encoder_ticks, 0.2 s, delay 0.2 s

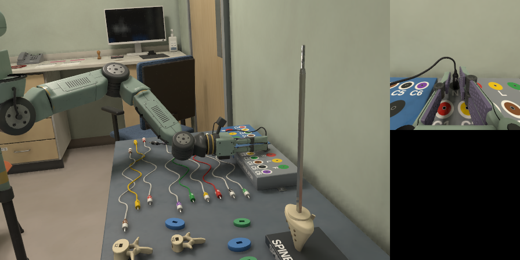R joints -40 99 120 102 11 -61 56, 958 -38 828, 100 0 -6, 0 -100 1, 19. Torso joints 566. Base. Camera 608 -1082 1221, 13 94 -30, 99 -16 -6
1589,3177,3409,3208,2170,1355,2684,19,566,0,0,2048

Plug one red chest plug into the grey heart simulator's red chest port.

1574,3215,3334,3267,1984,1316,2707,19,566,0,0,2048
